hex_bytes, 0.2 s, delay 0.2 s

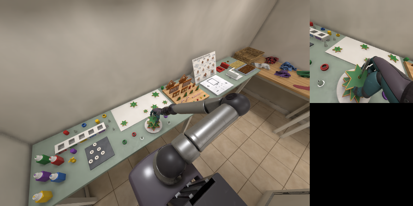R -12 769 490, -31 93 -21, -56 0 83, 39, tips 15 10 124, 15 82 125, 6 45 62, -10 42 56, -22 42 51. Base. Camera 889, 0 76 65, 100 0 0

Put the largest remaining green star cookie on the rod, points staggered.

7F37FE821800800800C00800800800800800800800800800800800800800800800800800800
